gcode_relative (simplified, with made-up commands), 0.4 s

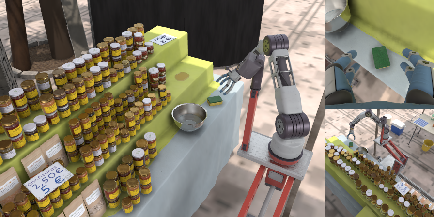R 643 532 131, -40 54 -74, 81 59 0, 105, tips 18 -60 147, 18 60 147, -18 61 147, -18 -60 147. Base. Camera -1051 -150 1313, 66 45 -60, 55 -84 -3

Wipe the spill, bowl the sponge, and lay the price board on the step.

G91 G1 X-5.2 Y7.8 Z-24.9 A-0.1 B0.3 C1.5 S105.0
